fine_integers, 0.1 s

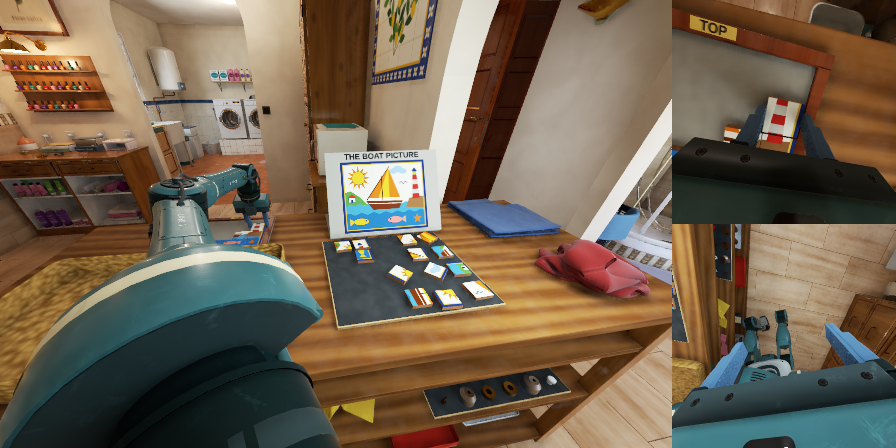R 357 -214 398, 0 0 -100, 0 -100 0, 110. L 229 829 31, 10 19 -98, 89 -45 1, 49. Base. Head 57 30. Camera 79 76 443, 47 73 -50, 84 -55 0
35710,-21432,39827,-31415,-1,-6,11000,22890,82943,3136,-25715,-15770,-2903,4909,0,0,0,9942,5229

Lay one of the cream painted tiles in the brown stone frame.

35711,-21445,39823,-31414,-1,-5,11000,22921,82842,3002,-25726,-15790,-2862,4329,9,-4,-1,9940,5230
